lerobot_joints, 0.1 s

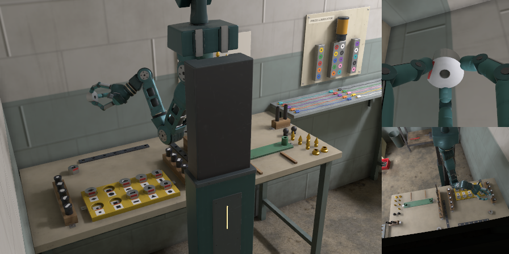R joints -20 22 131 53 -112 31, 467 310 389, 60 78 -17, 63 -32 71, 40, tips 0 -26 152, 26 15 152, -24 14 152. Torso joints 731. Base. Camera -1229 557 990, 84 -34 -42, -39 -92 -3
{"j1.pos": -20.0, "j2.pos": 22.0, "j3.pos": 131.1, "j4.pos": 53.1, "j5.pos": -111.9, "j6.pos": 31.1, "grip.pos": 27, "thumb_x.pos": 0.0, "thumb_y.pos": -26.4, "thumb_z.pos": 151.6, "index_x.pos": 25.8, "index_y.pos": 14.9, "index_z.pos": 151.7, "middle_x.pos": -24.4, "middle_y.pos": 14.1, "middle_z.pos": 152.0, "t1.pos": 730.6, "forward.pos": 0.0, "left.pos": 0.0, "turn_left.pos": 0.0}

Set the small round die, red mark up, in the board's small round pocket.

{"j1.pos": -20.1, "j2.pos": 21.8, "j3.pos": 131.8, "j4.pos": 53.1, "j5.pos": -112.1, "j6.pos": 31.4, "grip.pos": 17, "thumb_x.pos": 0.0, "thumb_y.pos": -3.4, "thumb_z.pos": 140.2, "index_x.pos": -6.2, "index_y.pos": -1.1, "index_z.pos": 132.8, "middle_x.pos": 7.6, "middle_y.pos": -0.9, "middle_z.pos": 134.0, "t1.pos": 730.7, "forward.pos": 45.3, "left.pos": 1.9, "turn_left.pos": 5.2}
